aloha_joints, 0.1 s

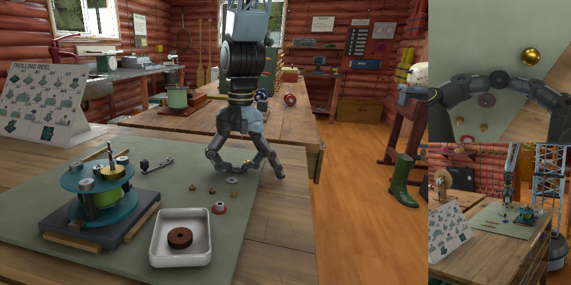R joints 14 78 -9 94 47 12 101, 628 -220 920, 0 -1 -100, -95 -31 0, 23, tips 0 -25 158, 30 110 168, 0 22 160, -30 106 170. Torso joints 936. Camera 551 377 1223, 21 -91 -35, -97 -23 1
[0.237, 1.354, -0.157, 1.647, 0.812, 0.205, 1.755, 0.15, 0.000, -0.025, 0.158, 0.030, 0.110, 0.168, 0.000, 0.022, 0.160, -0.030, 0.106, 0.170, 0.936]

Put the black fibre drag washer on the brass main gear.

[0.226, 1.302, -0.170, 1.689, 0.812, 0.219, 1.757, 0.05, 0.000, -0.022, 0.157, 0.030, 0.106, 0.170, 0.000, 0.018, 0.158, -0.030, 0.105, 0.171, 0.937]
